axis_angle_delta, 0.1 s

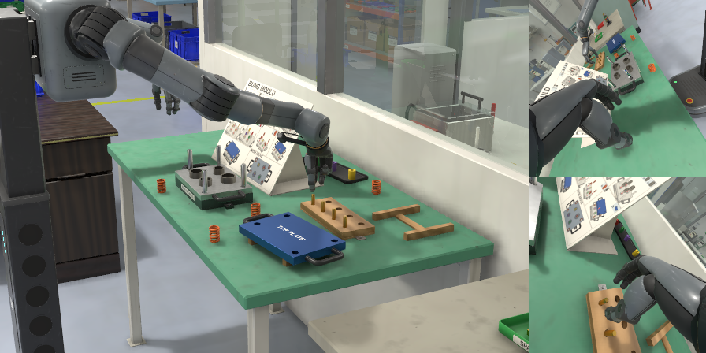R 658 -180 87, -1 0 -100, 67 75 -1, 48, tips 16 14 123, 26 79 125, 6 79 125, -13 40 67. L 416 421 192, 0 0 -100, -27 96 0, 61, tips 17 -8 124, 27 -85 125, 6 -86 125, -13 -40 67. Base. Camera -330 -2001 828, 39 86 -33, 91 -42 -1

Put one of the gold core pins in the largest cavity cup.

right position: -0.1 -0.1 -0.6; gripper: 4.1; thumb: 0.0 0.4 0.0; index: 0.0 -0.4 0.0; middle: 0.0 -0.5 -0.1; ring: 0.0 0.0 0.0
left position: 0.0 0.0 0.0; gripper: 6.1; thumb: 0.0 0.0 0.0; index: 0.0 0.0 0.0; ring: 0.0 0.0 0.0
base: 0.0 0.0 0.0
